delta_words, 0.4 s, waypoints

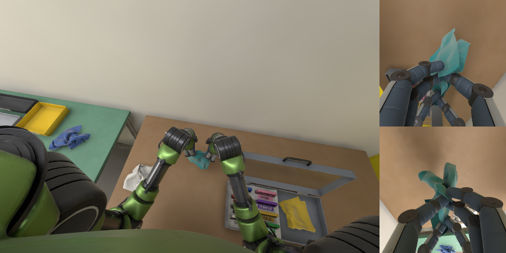R 89 709 287, -23 97 0, -17 -4 -98, 0, tips 0 2 143, 12 14 143, -12 8 149. L 15 709 300, 21 97 -9, 19 4 98, 0, tips 0 6 145, 12 -6 144, -12 -5 148. Base. Camera 1775, 0 85 53, 100 0 0

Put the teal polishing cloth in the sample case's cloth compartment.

R up 6 near 1 cw 1t500524484i500489496m500470484 L left 1 up 7 tipaway 0t500473483i500514493m500527484 B500500500
